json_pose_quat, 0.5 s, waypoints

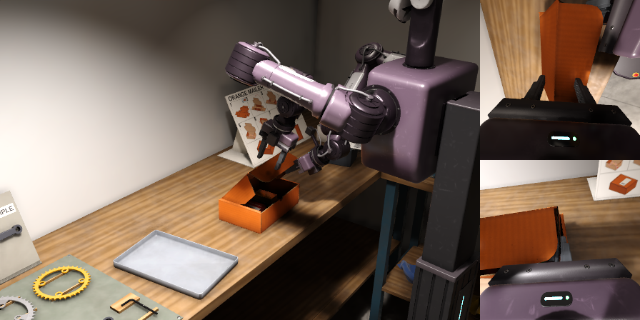R 480 -23 977, 80 12 -58, 14 -99 -2, 2. L 466 96 1054, 32 6 -94, -93 -16 -33, 59. Base. Camera -602 1311 1770, 64 -65 -41, -71 -70 1
{"right": {"position": [0.480, -0.023, 0.977], "rotation": [0.041, -0.888, -0.055, -0.455], "gripper": 0.002}, "left": {"position": [0.466, 0.096, 1.054], "rotation": [0.130, -0.753, 0.636, -0.105], "gripper": 0.059}, "base": [0.000, 0.000, 0.000]}

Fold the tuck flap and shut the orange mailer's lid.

{"right": {"position": [0.481, -0.023, 0.978], "rotation": [0.038, -0.895, -0.053, -0.442], "gripper": 0.000}, "left": {"position": [0.470, 0.095, 1.066], "rotation": [0.125, -0.754, 0.636, -0.111], "gripper": 0.060}, "base": [0.000, 0.000, 0.001]}
